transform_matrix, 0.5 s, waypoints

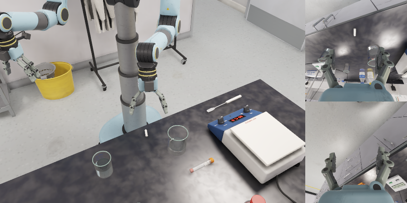R 515 -242 198, 0 0 -100, 0 100 0, 104. L 496 275 114, 33 10 -94, -42 90 -5, 104. Camera 1155 505 805, -71 -23 -67, -29 96 -2
right matrix: -1.000 0.000 -0.002 0.515 0.000 1.000 0.000 -0.242 0.002 0.000 -1.000 0.198; gripper: 0.104
left matrix: -0.846 -0.423 0.325 0.496 -0.416 0.904 0.096 0.275 -0.335 -0.054 -0.941 0.114; gripper: 0.104

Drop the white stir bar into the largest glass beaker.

right matrix: -1.000 0.000 0.000 0.515 0.000 1.000 -0.001 -0.242 0.000 -0.001 -1.000 0.159
left matrix: -0.846 -0.423 0.326 0.496 -0.416 0.904 0.095 0.274 -0.335 -0.055 -0.941 0.076
